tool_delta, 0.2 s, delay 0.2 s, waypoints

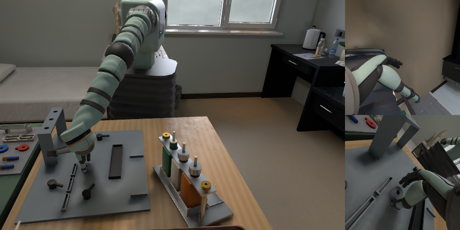R -270 555 658, 0 100 1, -19 -1 98, 46, tips 13 10 104, 20 69 106, 6 68 105. L 55 657 1550, 76 10 -65, -10 -96 -26, 81, tips 13 10 103, 18 -89 104, 3 -90 105. Base. Camera 1469, 2 47 88, 100 -4 0

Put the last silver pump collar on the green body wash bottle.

R500500512500500500501t500500500i500500500m500500500 L501500500500499500500 B500500500
